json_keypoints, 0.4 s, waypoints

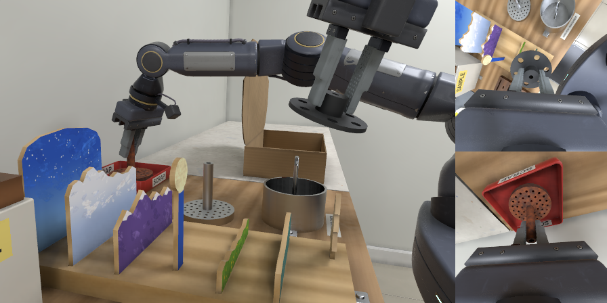R 764 -210 77, 37 -8 -93, 21 98 -1, 17. L 326 70 231, 28 -13 -95, -88 -43 -20, 30. Base. Camera 338 478 246, 26 -94 -21, -96 -27 4
{"right": {"points": [720.0, -200.2, 187.9, 760.0, -228.5, 76.8, 767.8, -192.3, 76.6]}, "left": {"points": [293.1, 86.1, 345.4, 304.1, 59.1, 226.3, 348.4, 80.7, 236.1]}, "base": [0.0, 0.0, 0.000]}

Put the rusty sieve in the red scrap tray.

{"right": {"points": [719.7, -200.2, 181.0, 756.6, -242.7, 69.9, 770.7, -178.2, 69.6]}, "left": {"points": [292.8, 86.8, 344.8, 317.2, 66.2, 228.7, 335.0, 74.9, 232.6]}, "base": [-0.5, -0.2, 0.000]}
